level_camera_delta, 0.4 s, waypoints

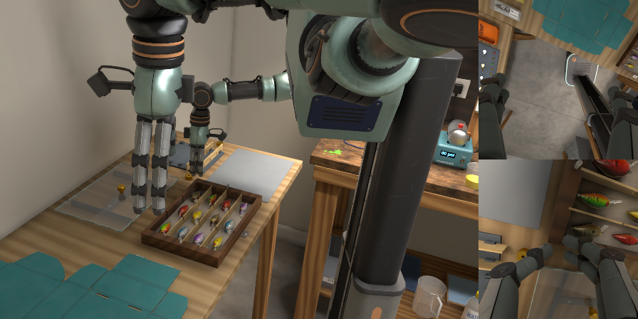R -81 695 1246, 0 99 -11, -6 -11 -99, 13, tips 0 -15 146, 12 14 146, -12 14 147. L -84 303 533, 0 100 0, 4 0 100, 126, tips 0 75 145, 12 -74 147, -12 -74 147. Base. Camera 763, 3 46 89, 100 -7 0

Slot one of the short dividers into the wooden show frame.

R496500570500585501501t500501500i500500500m500500500 L500500500500500500500 B500500500
